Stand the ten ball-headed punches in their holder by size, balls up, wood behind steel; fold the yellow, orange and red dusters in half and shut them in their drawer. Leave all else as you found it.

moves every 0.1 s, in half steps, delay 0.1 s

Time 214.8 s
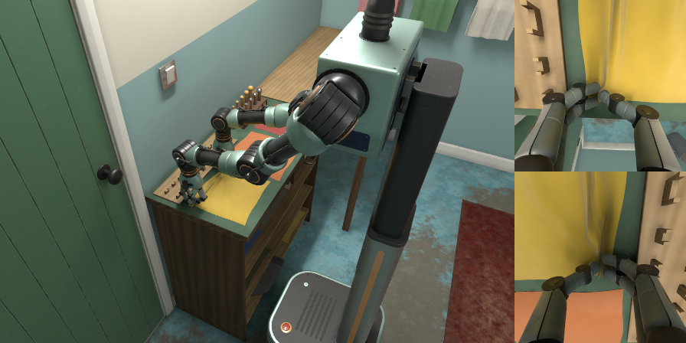C541 R470753546498600497410500544001t500492642i512510645m488510644e543668526 L446753499502600504590500456000t500507641i512492644m488491644e505666452

Rt500507497i500494498m500493498 Lt500492497i500507497m500508497
Rt500515493i500488495m500487495 Lt500485493i500513495m500513495
Rt500517491i500486494m500484494 Lt500484492i500514494m500514494
Rt500519490i500485493m500483493 Lt500484491i500514493m500515493
Rt500518489i500485493 Lt500483491i500515493m500515493
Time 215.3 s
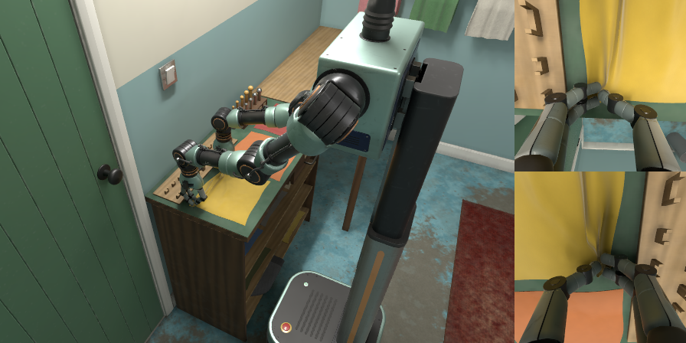C541 R470753546498600497410500544000t500494643i512508645m488509644e543668526 L446753499502600504590500456000t500505642i512493644m488493644e505667452

Rm500484493
Rt500518489
Lm500515493
Lt500483490
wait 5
R506490500492500506500 L503490494511500497500
R510480499485500513500 L504480493525500494500
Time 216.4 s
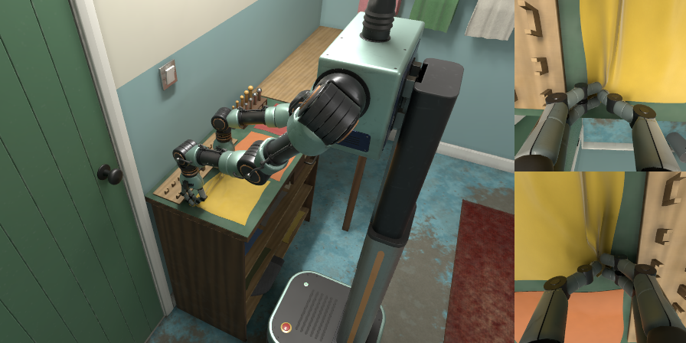C541 R470753546498600497410500544000t500494642i512508644m488508644e543668526 L446753499502600504590500456000t500505642i512494644m488494644e505667452

R511470500485502518500 L507472490530498496500i500515493m500515493
R513468499486502517500 L508468491524498498500
R513470499487502516500 L510470493520498500500
R511474500489502514500 L510472493518498501500
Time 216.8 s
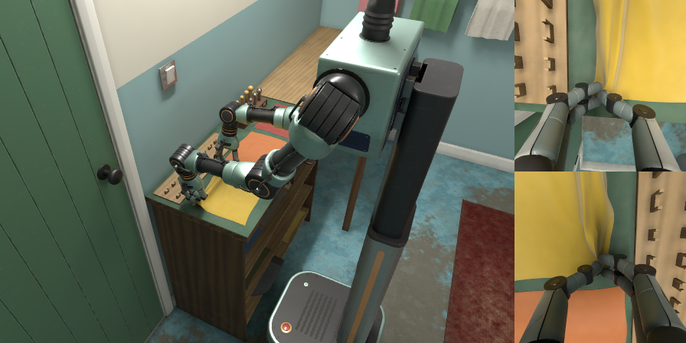C541 R472747545487598486411494545000t500494642i512507644m488508644e552674525 L448747499505597522590505457000t500504642i512495644m488495644e510673445

R513474499490502513500 L513474493518498501500t500483490
R513474496494502511500 L514474491517498500500
R516474493497502511500 L517474491513498501500
R516476493499502510500m500485493 L517474491510498504500
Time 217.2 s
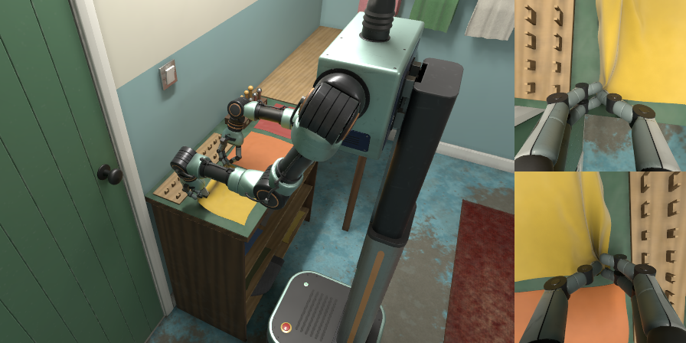C541 R474742544478596481413489547000t500494642i512507644m488508644e559677525 L450742497504594534591511460000t500504642i512495644m488495644e516677439

R513484496
R506492500499500501500 L504494499
hold
L499498499
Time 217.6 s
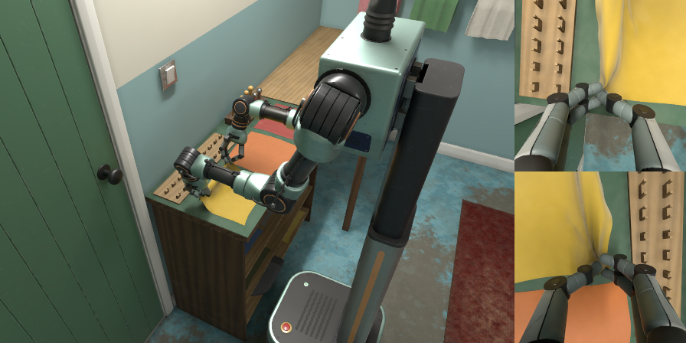C541 R475740544474595481413486548000t500494642i512507644m488508644e563679523 L452740497502593537591514461000t500504642i512495644m488495644e520679437

hold
hold
hold
R504498499 L503498497
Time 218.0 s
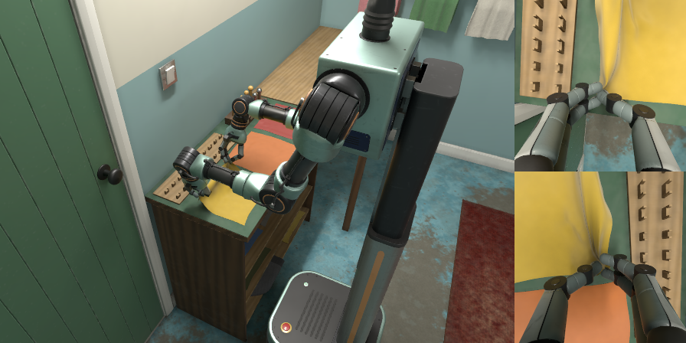C541 R475740544474595480413486548000t500494642i512507644m488508644e563679523 L451740497502593537591513461000t500504642i512495644m488495644e520679437

L503498497
hold
hold
R508488497500500503500 L508490497504498501500
R514480494500502508500 L516480493510498501500
